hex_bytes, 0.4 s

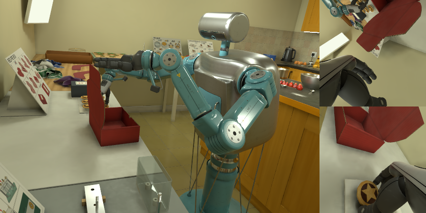R -265 433 1231, 0 100 0, -36 0 -93, 32, tips 15 13 125, 15 77 126, 6 44 75. L -174 128 757, -91 0 -41, 40 -14 -90, 45, tips 15 -17 124, 21 -77 125, 4 -77 125. Base. Camera 458, 3 31 95, 100 -10 0

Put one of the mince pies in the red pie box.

845849686800800800D8680C85A7F98087B67F98078017C1800800800800800800868800800800800800800800800800800800800
